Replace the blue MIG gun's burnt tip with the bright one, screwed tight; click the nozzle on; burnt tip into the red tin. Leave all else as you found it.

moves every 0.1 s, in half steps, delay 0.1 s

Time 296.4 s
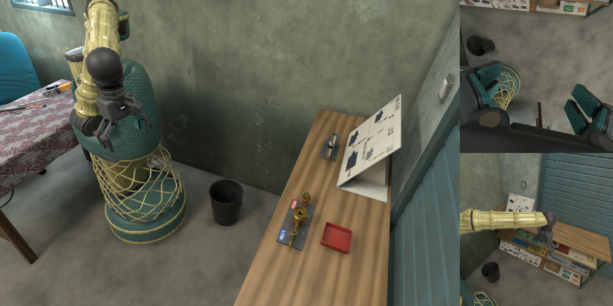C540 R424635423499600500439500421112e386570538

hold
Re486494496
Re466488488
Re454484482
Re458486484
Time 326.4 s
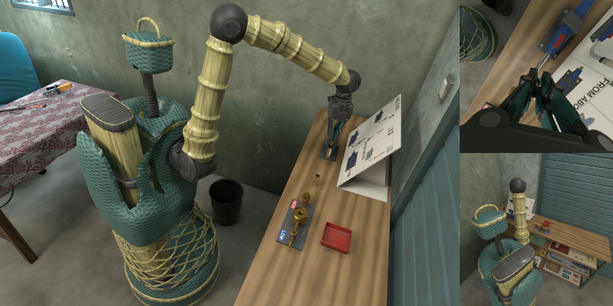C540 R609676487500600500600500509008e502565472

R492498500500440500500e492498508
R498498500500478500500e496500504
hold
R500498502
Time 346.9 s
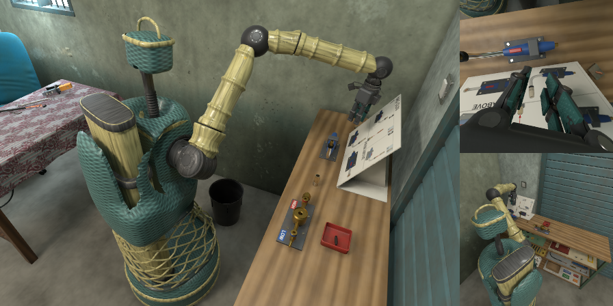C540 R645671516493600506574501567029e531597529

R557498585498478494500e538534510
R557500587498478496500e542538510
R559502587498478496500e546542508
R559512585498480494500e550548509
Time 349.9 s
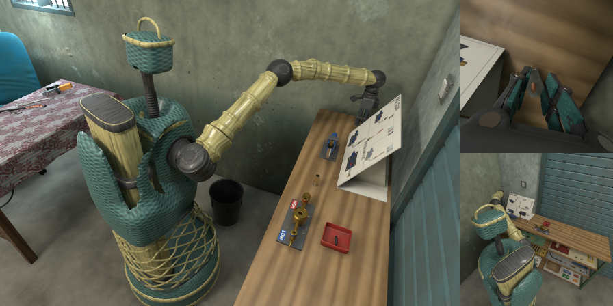C540 R674709560500600500542500591029e557632540

R498510500
R500504500
hold
hold
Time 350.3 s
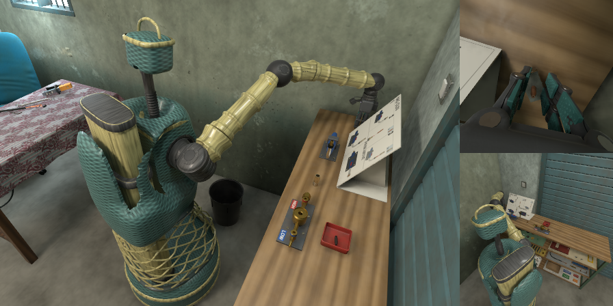C540 R674711560500600500542500591029e557633540

R498500500500500500471
hold
hold
hold
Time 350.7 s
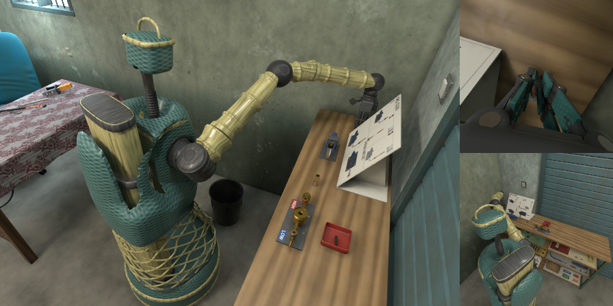C540 R674711559500600500542500591009e557633540

hold
Re504490488
Re508480476
Re512476468
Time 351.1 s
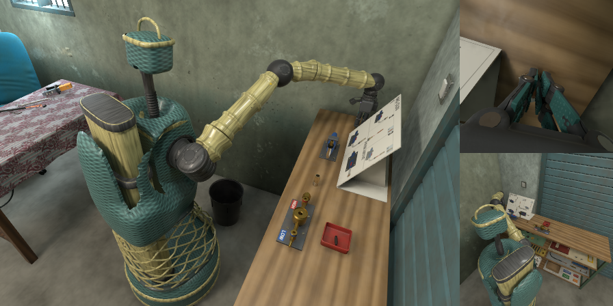C540 R674711560500600500542500591008e558631537

Re512474464
R500496500e512476464
R500482500e510476466
R498462500e502476474
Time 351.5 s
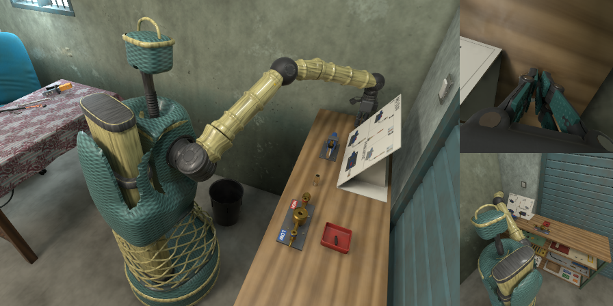C540 R674710559500600500542500591008e560626530

R496436498500506500500e492474484
R490412496500514500500e484470490
R480404490500520500500e474460492
R470404480500522500500e464452492
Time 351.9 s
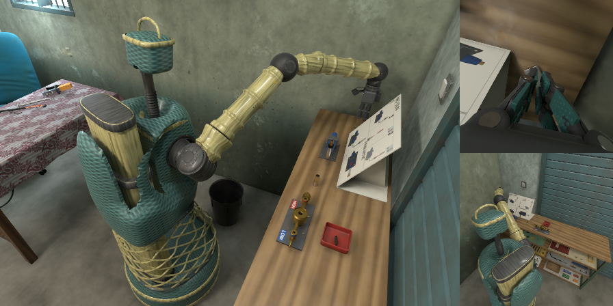C540 R672693558500600500551500586008e557618527

R458412470500522502500e452442494
R444424463500524502500e440436495
R432440455498526500500
R423456449498528502500
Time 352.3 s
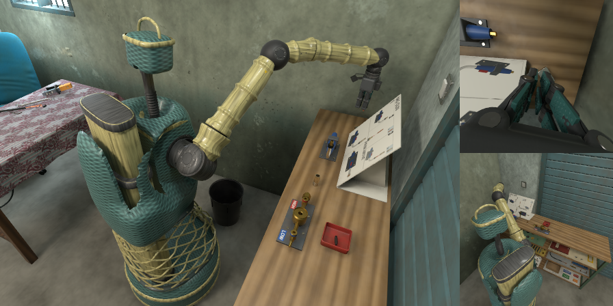C540 R661677550501600501566499575008e543604526

R421468443498528502500e420440501
R419478441498528502500e418448505
R419484439498528502500e420454503
R421484435498528502500e424460501
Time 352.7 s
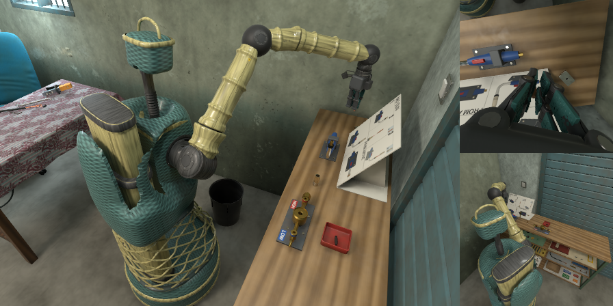C540 R643671537501600501580499559008e525591525

R427482429498528502500e430464499
R431482425498528502500e436468495
R435482423498528502500e440472493
R437484419500528502500e446478493
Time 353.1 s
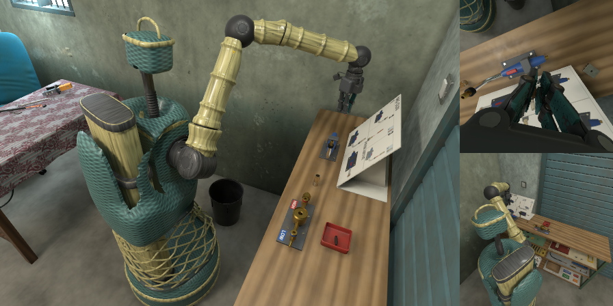C540 R628667521501600500591499541008e510583524

R443484415500528502500e454488506
R449484411498526502500e462490504
R453484412498524502500e468486494
R453486410498522502500e472484486
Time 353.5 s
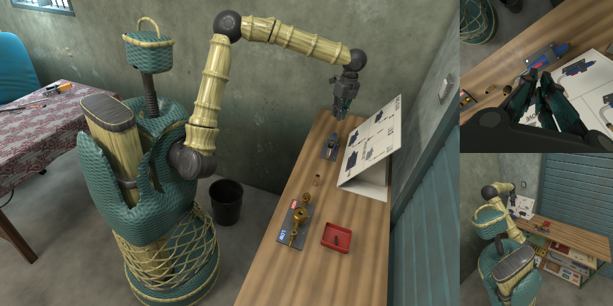C540 R617663502500600501598499522008e501580523

R459496420498518502500e478488486
R467506434498514500500e486492490
R478522458498508500500e496498498
R490536480498504502500
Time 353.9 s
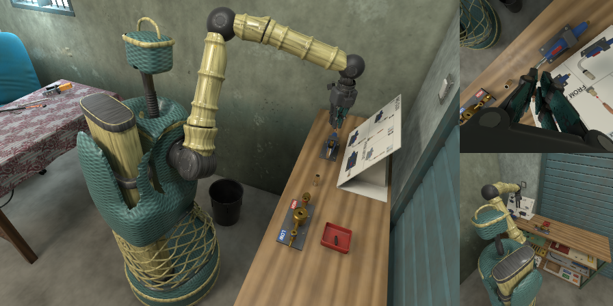C540 R609664488500600501599499511008e497577520

R498530496
hold
R498500500
hold
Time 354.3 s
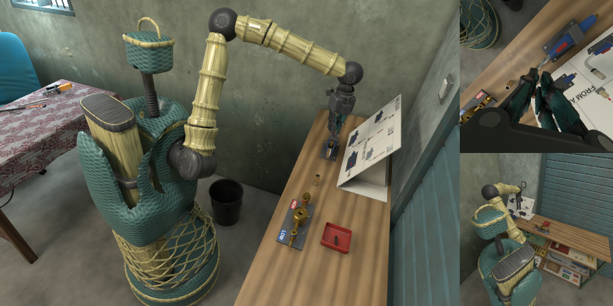C540 R609668487499600500599501510008e498578521

hold
hold
hold
hold
R500502502
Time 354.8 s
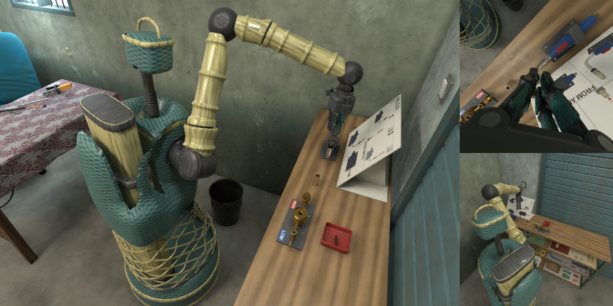C540 R609668487500600500599500510008e498578521

hold
hold
hold
R498512498
R498524498
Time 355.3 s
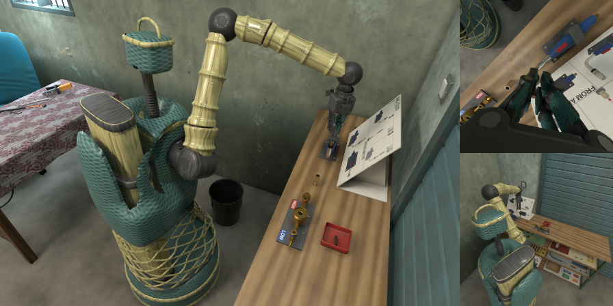C540 R609669487500600500599500510008e499578521

R500526500
R500518500
R498512500e504504508
R498510500500500498500
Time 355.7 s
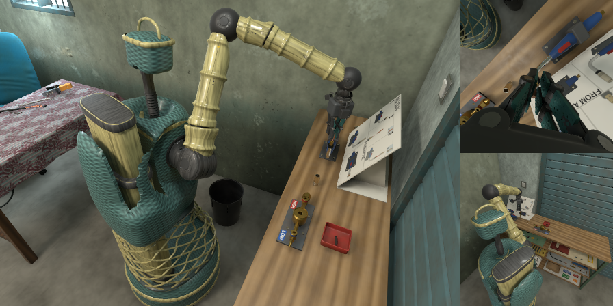C540 R609674487499600500599501510008e500579521

R500506502
hold
hold
hold
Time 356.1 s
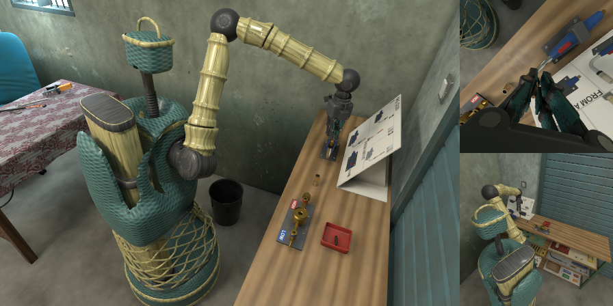C540 R609675487500600500599500510008e500579522

hold
hold
R504500500500536500500
R510500500500574500500e516524532
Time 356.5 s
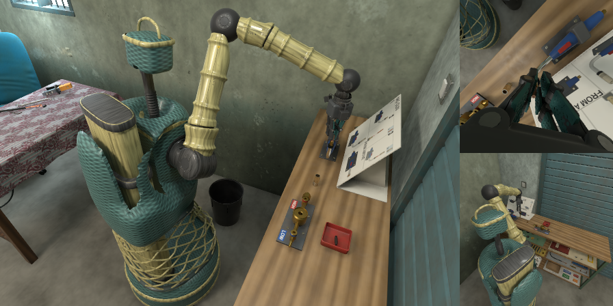C540 R609675487500600500600500507008e501580524

R510500498500588502500e518526532
R510500496500588500500e514516518
R510500494498588500500e514516520
R508500492500586500500e514510512
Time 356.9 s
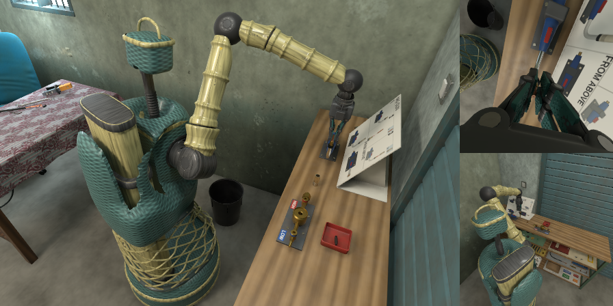C540 R611675486500600500583500444008e504584529

R506500492500586502500e514516516
R506500490498588502500e512512510
R504502490498588502500e512516516
R502500488500588500500e510514516
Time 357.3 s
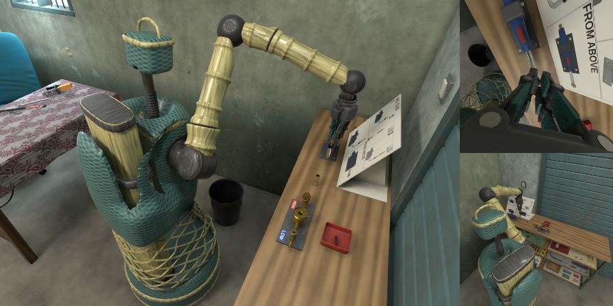C540 R613675485500600500531500405008e507587531

R500502488498590500500e510516520
R498502488498590500500e506508510
R496502488498590500500e506512514
R494502490500590502500e504510510
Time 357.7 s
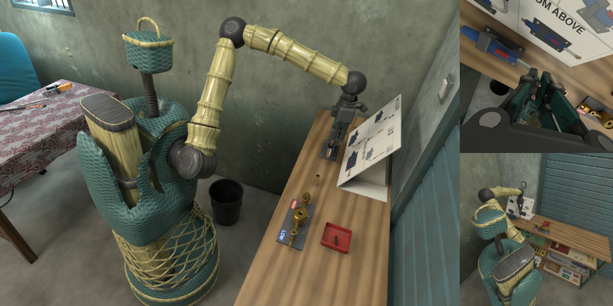C540 R613675482500600500464501407008e508589534

R492502490498590502500e498498496
R492502492498590500500e492488486
R490502494500588500500e490486486
R490502496500586502500e488480478
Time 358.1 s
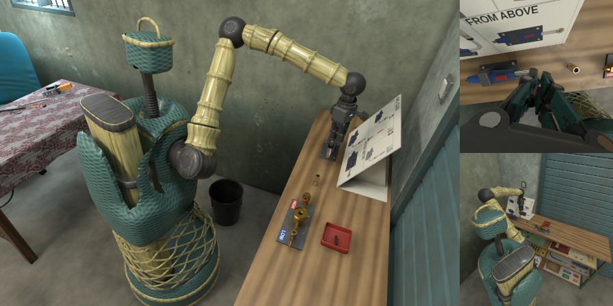C540 R611675480501600500413501452008e507588532

R490502498500586502500e486480476
R488502498500586502500e488486484
R488502500500588502500e486482480
R488502502500588502500e486484480
